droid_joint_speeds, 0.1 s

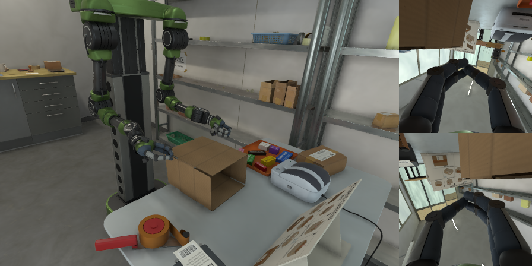R joints 0 -23 112 -63 -19 -29, 538 -197 218, 91 39 -16, -39 92 6, 0, tips 0 -4 144, 12 5 147, -12 6 146. L joints -4 -24 111 -75 -26 -15, 531 203 208, 93 -32 -16, 31 95 -6, 0, tips 0 5 144, 12 -3 146, -12 -3 146. Torso joints 618. Base. Camera 1181 -697 666, -64 67 -39, 71 70 4

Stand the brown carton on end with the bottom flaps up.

[0.02, 0.44, -0.81, -1.09, 0.12, 1.15, 1.00, 0.000, 0.000, 0.000, 0.000, 0.000, 0.000, 0.000, 0.000, 0.000, -0.02, 0.52, -0.94, -0.93, 0.02, 1.03, 1.00, 0.000, 0.000, 0.000, 0.000, 0.000, 0.000, 0.000, 0.000, 0.000, 0.000, 0.000, 0.000, 0.00]
